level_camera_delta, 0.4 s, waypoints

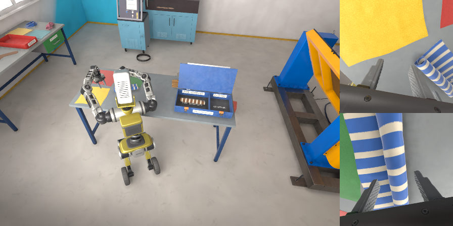R -458 1322 1631, 0 100 0, 36 0 -93, 68. L -673 1263 1552, 18 98 -3, 68 -10 73, 50. Base. Camera 1386, 2 73 68, 100 -2 0

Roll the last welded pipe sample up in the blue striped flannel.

R503499498500513500500 L500500500
